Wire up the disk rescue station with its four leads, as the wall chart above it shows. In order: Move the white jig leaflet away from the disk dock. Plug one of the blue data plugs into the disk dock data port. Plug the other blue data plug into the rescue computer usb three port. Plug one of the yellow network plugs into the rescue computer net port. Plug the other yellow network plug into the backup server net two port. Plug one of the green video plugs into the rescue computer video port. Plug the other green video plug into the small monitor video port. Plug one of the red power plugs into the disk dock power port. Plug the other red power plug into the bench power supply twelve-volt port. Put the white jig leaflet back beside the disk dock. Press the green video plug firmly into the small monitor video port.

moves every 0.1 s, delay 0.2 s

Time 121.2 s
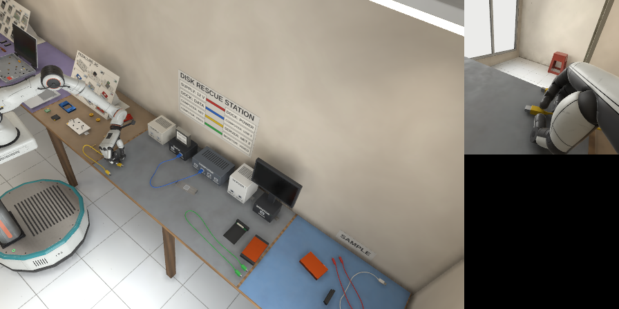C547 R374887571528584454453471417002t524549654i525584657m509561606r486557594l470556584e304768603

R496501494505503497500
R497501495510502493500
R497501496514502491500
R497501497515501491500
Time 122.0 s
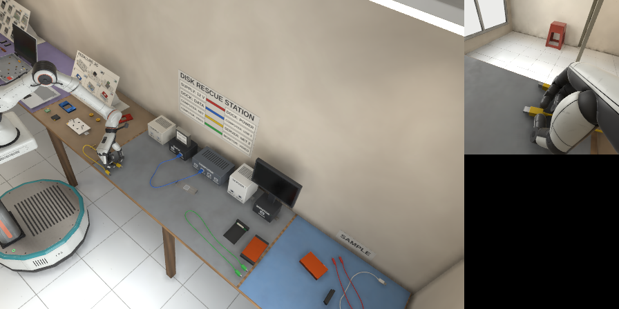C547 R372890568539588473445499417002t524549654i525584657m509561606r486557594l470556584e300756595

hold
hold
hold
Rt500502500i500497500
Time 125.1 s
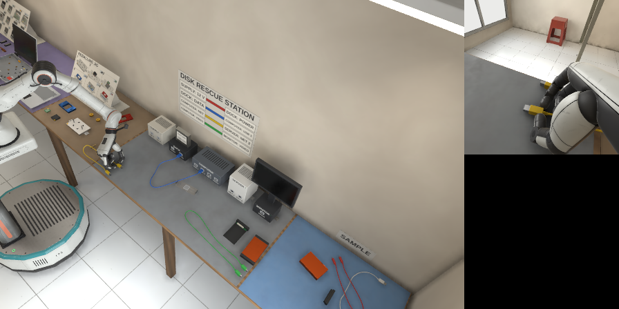C547 R373890568539588474445500417000t525551654i526583656m509560600r486557589l470556580e300756595

Rt502520490i504480489m500500496r500501496
Rt502521489i504480488m500500496r500501496l500501497
Rt503523487i505477486m500500496r500501496l500501497
Rt503523488m500500496r500501496l500501497
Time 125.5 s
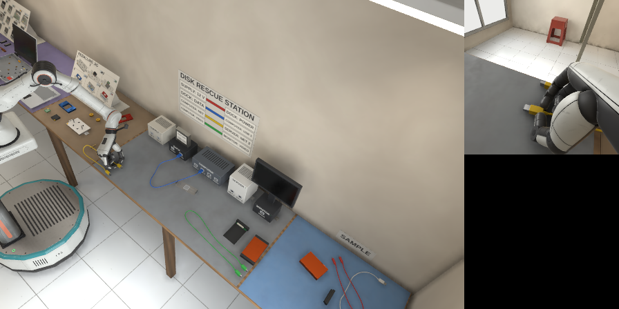C547 R373890568539588474445500417000t525552654i527582656m509561596r486558586l470557578e300756595

Rt503524487i502476485m500501496r500501496l500501497
Rt504527485i505474483
Rt505527485m500502498r499502498l500501498
R499499499
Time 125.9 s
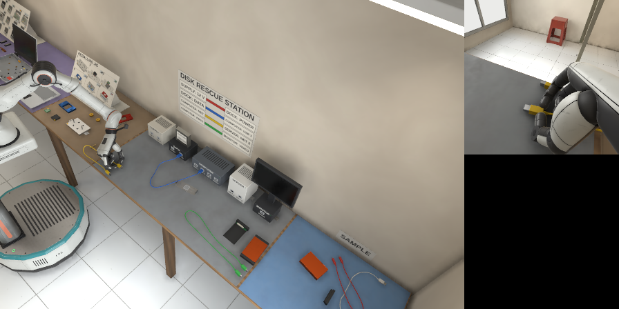C547 R373890568539588474445500417000t524552654i526582657m509562591r486559581l469559573e300756595

R499494499500498499500m500501499
R498488500500495498500
R498479501500491498500
R499473502499488497500
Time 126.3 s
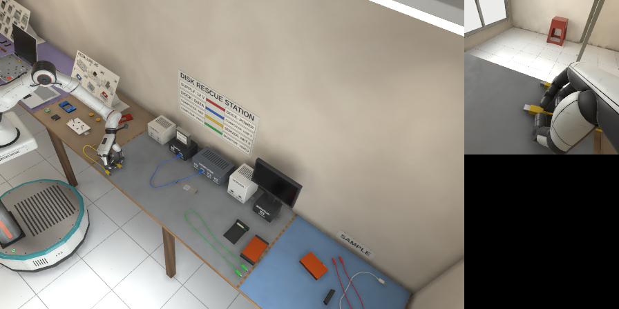C547 R374889567540588475446500416000t524552654i526582657m509564589r486561579l469559572e298753594

R501472508499487496500
R503474516499486496500
R505476523499485496500
R507477527499484496500
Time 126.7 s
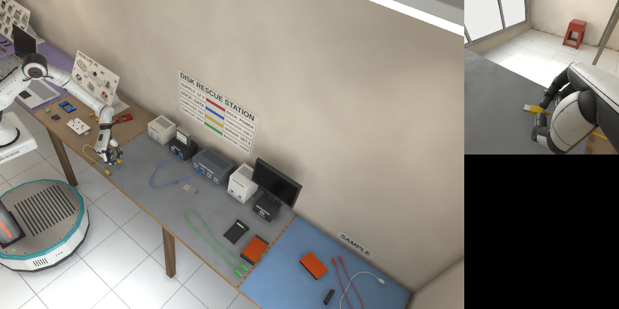C547 R374878571549586483463502407000t524552654i526582657m509564589r486561579l469559572e290743593

R508477529499483495500
R509477529500482495500
R508478528500483495500
R509477529500483495500
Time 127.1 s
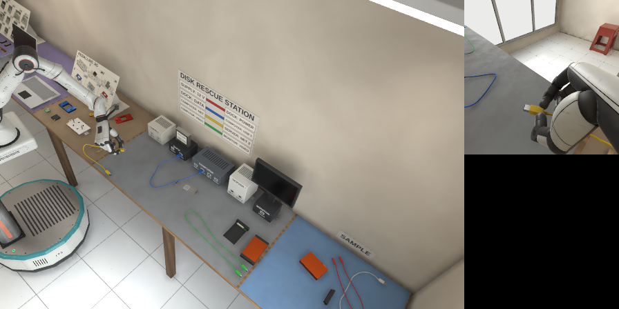C547 R378868584557582495488502401000t524552654i526582657m509564589r486561579l469559572e282736595

R509477529500483495500
R509477529500482495500
R508478527500483495500
R508480524500485495500
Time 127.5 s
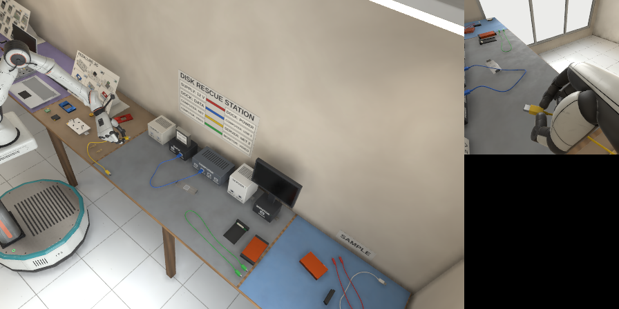C547 R383858598561578510514502401000t524552654i526582657m509564589r486561579l469559572e274730594

R506485518500489496500
R503491511500493498500
R501495505500496499500
hold
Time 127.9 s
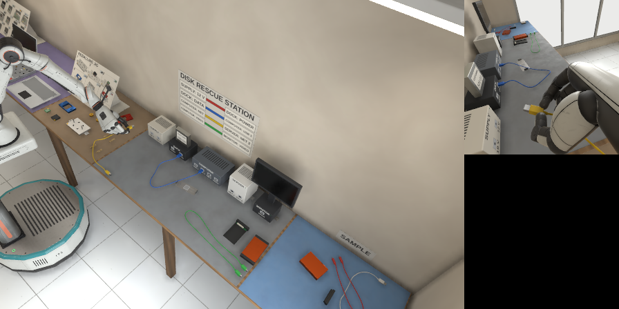C547 R386851608562575522533500406000t524552654i526582657m509564589r486561579l469559572e271728593

R499499499501500499500
hold
hold
R500499499
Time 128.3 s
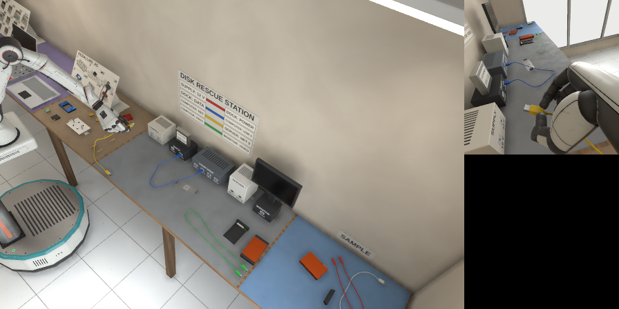C547 R386850609563574524535500406000t524552654i526582657m509564589r486561579l469559572e271727593

B500496500
B500488500
B501479500
B501471500
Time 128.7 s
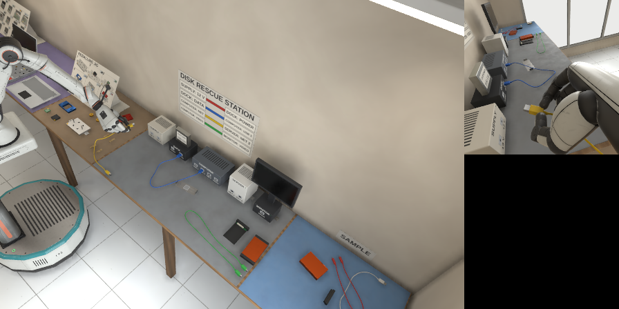C547 R387850608563574524535500406000t524552654i526582657m509564589r486561579l469559572e272728591

B501464500
B501457500
B501451500
B501446500
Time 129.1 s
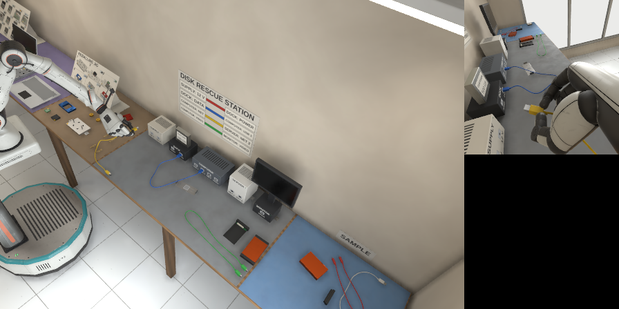C547 R397850598563574523535500406000t524552654i526582657m509564589r486561579l469559572e283728580

B502441500
B502435500
B502433500
B502432500
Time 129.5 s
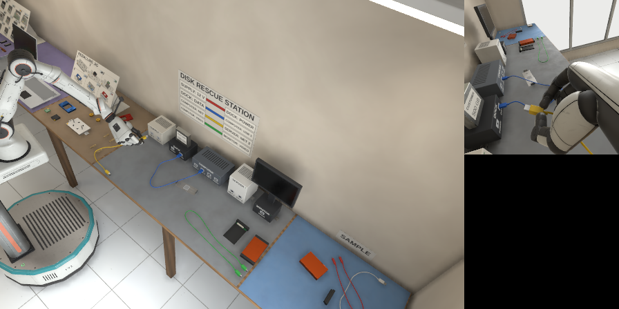C547 R414850581563574523535500406000t524552654i526582657m509564589r486561579l469559572e302728562

B502429500
B502431500
B502432500
B501433500
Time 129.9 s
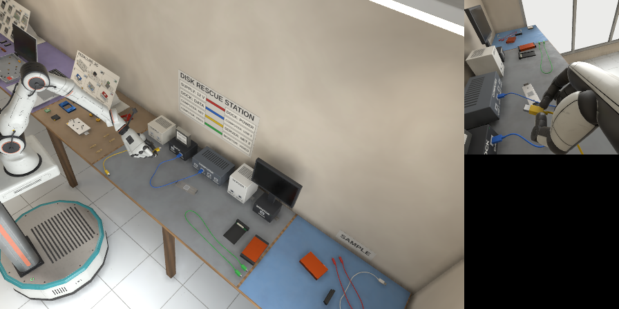C547 R436850559563574524535500406000t524552654i526582657m509564589r486561579l469559572e323728541

B501437500
B501441500
B502445500
Rt506527485 B502451500
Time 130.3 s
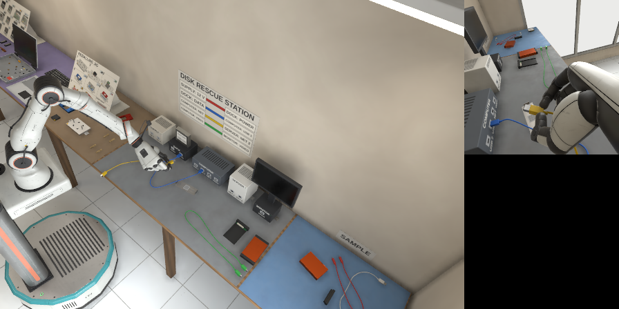C547 R454850541563574524535500406000t524552654i526582657m509564589r486561579l469559572e338727525

B501457500
B501465500
B501472500
B500481500
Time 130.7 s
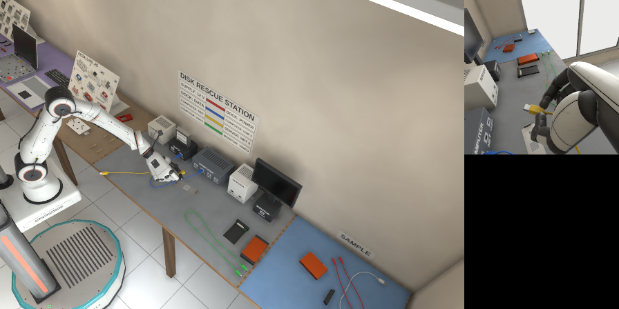C547 R471850524563574524536500407000t525552654i526582657m509564589r486561579l469559572e357727507

B500490500
hold
hold
hold
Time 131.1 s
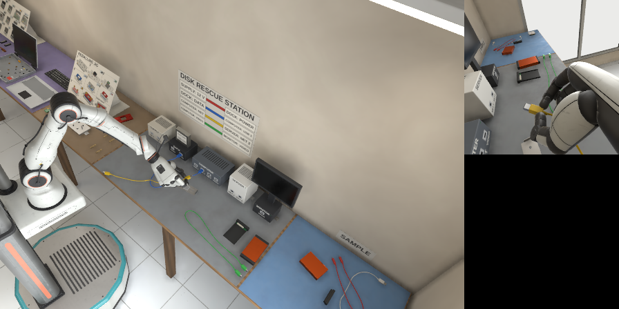C547 R476850519563574524536500407000t525552654i526582657m509564589r486561579l469559572e360727503

hold
R501503501499498500500
R503507503499495501500
R507512505498492502500
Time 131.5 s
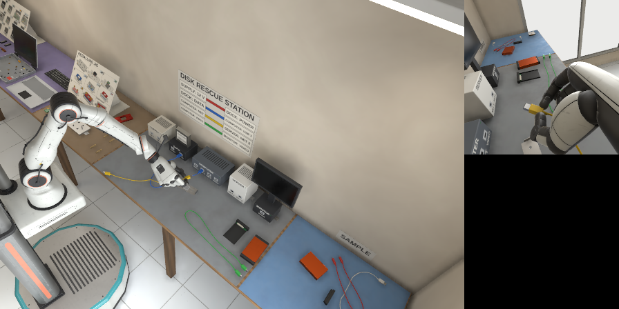C547 R476850520563574524536500407000t525552654i526582657m509564589r486561579l469559572e361728504

R509516506497489503500
R510522508497486504500
R511523510497484504500
R512523510496484504500
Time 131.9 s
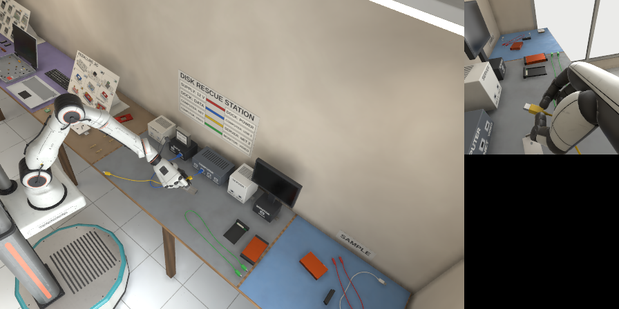C547 R479857523556578529548498413000t525552654i526582657m509564589r486561579l469559572e366731504

R512524510496484504500
R512523510497484503500
R512522510497485503500
R512520512497489503500
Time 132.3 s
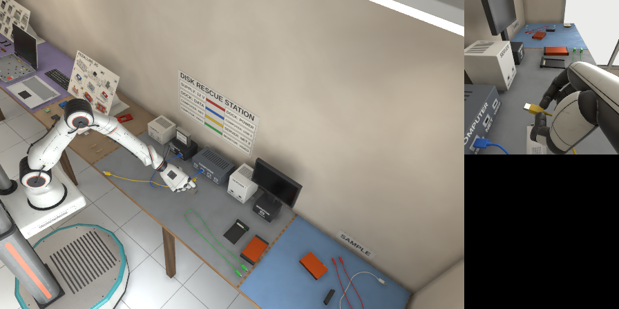C547 R484869528543583536568497427000t525552654i526582656m509564589r486561579l469559572e374737504

R513517514498493502500
R515515517
R515513518
R512509516501500499500
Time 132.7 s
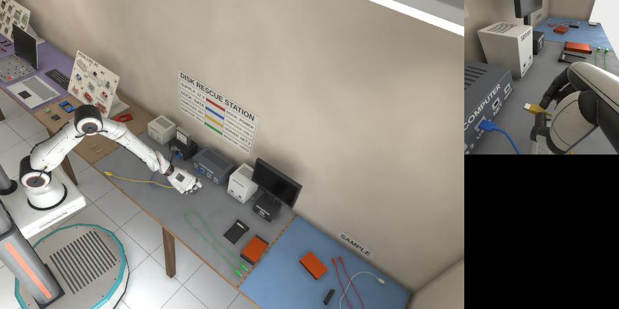C547 R490878534533586538578497438000t525552654i526582656m509564589r486561579l469559572e381745506

R508505511
R504502505
hold
R499499500
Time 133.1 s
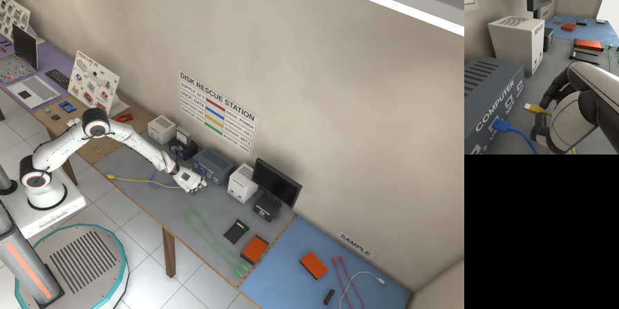C547 R495882540534586539579497438000t525552654i526582656m509564589r486561579l469559572e384750508

hold
hold
R503498503498500501500
R506498508497500502500
R508498511497500502500
